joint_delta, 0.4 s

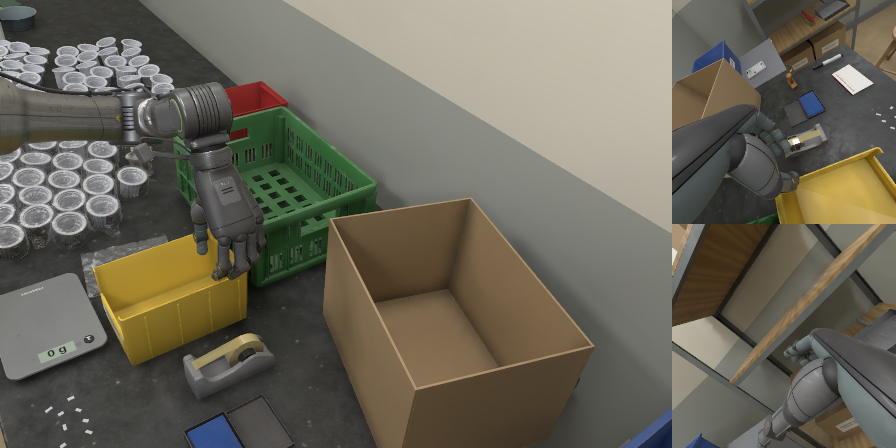R joints -2 36 103 -25 -22 145, 661 -507 157, 91 41 -9, 42 -91 4, 114, tips 18 -13 147, 25 124 148, 5 125 149, -15 125 145, -33 123 122. L joints 14 62 133 79 -95 11, 427 382 211, -23 10 -97, -75 61 24, 38, tips 18 -27 148, 25 -82 149, 5 -83 149, -15 -84 145, -33 -87 130. Torso joints 723. Camera 719 -308 875, -10 78 -62, 98 18 6

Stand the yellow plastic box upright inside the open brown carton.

R501499499500500499500 L421487555470533388491t500497500i501502500m500503500r500502500l500503500
